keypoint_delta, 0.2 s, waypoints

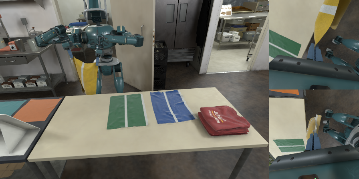R -524 395 1163, 12 99 4, -29 0 96, 2. L -332 470 1165, -24 94 -25, -27 18 94, 2. Base. Camera 1524, -3 53 85, 100 5 0

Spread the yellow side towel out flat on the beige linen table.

R504526507472501498478501490 L494503497521507516516510524 B500500500
